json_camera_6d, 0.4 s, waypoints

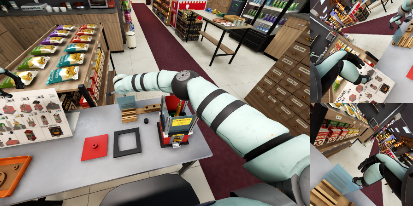R -185 -63 699, -5 55 83, -23 -82 53, 26, tips 13 20 105, 18 59 106, 3 59 105. L -493 -44 398, -1 66 75, -6 75 -66, 30, tips 13 -18 104, 18 -61 105, 4 -61 105. Base. Head -12 45. Camera 672, 2 -66 -75
{"right": {"position": [-0.185, -0.063, 0.699], "rotation": [-0.971, 0.170, -0.168, -0.234, -0.818, 0.525], "gripper": 0.026, "thumb": [0.013, 0.020, 0.105], "index": [0.018, 0.059, 0.106], "middle": [0.003, 0.059, 0.105]}, "left": {"position": [-0.493, -0.044, 0.398], "rotation": [0.998, 0.052, -0.027, -0.057, 0.749, -0.660], "gripper": 0.030, "thumb": [0.013, -0.018, 0.104], "index": [0.018, -0.061, 0.105], "middle": [0.004, -0.061, 0.105]}, "base": [0.000, 0.000, 0.000], "head": [-0.208, 0.787]}

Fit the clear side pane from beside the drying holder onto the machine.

{"right": {"position": [-0.189, -0.031, 0.740], "rotation": [-0.978, 0.143, -0.150, -0.202, -0.824, 0.529], "gripper": 0.026, "thumb": [0.013, 0.020, 0.105], "index": [0.018, 0.059, 0.106], "middle": [0.003, 0.060, 0.105]}, "left": {"position": [-0.494, -0.043, 0.398], "rotation": [0.998, 0.052, -0.027, -0.057, 0.749, -0.661], "gripper": 0.031, "thumb": [0.013, -0.018, 0.104], "index": [0.018, -0.061, 0.105], "middle": [0.004, -0.061, 0.105]}, "base": [0.000, 0.000, 0.000], "head": [-0.206, 0.787]}
